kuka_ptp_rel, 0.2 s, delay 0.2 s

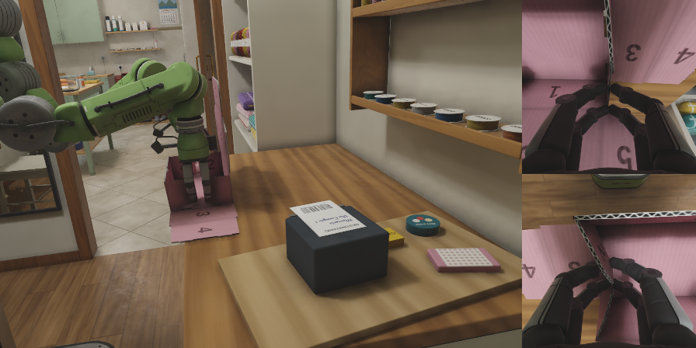R joints -13 7 51 47 132 131 54, 556 -92 869, 2 0 -100, -1 100 0, 0, tips 18 -7 145, 18 7 145, -18 8 145, -18 -6 144. L joints -13 7 16 101 136 114 64, 589 111 916, 51 0 -86, -1 100 0, 1, tips 18 8 146, 18 -9 146, -18 -6 145, -18 6 146. Torso joints 718. Base. Camera 580 -942 1193, 14 94 -32, 98 -16 -6

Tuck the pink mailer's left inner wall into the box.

R: PTP_REL {A1 0.05, A2 0.49, A3 -1.17, A4 -0.11, A5 0.74, A6 -1.18, A7 0.69}
L: PTP_REL {A1 3.28, A2 -3.52, A3 5.00, A4 1.98, A5 -5.53, A6 9.98, A7 -7.76}
L: GRIP(20.6)
L: SET_thumb({thumb_x 0.0, thumb_y 10.7, thumb_z 1.0})
L: SET_index({index_x 0.0, index_y -10.3, index_z 0.8})
L: SET_middle({middle_x 0.0, middle_y -13.0, middle_z 0.9})
L: SET_ring({ring_x 0.0, ring_y 11.5, ring_z 0.6})
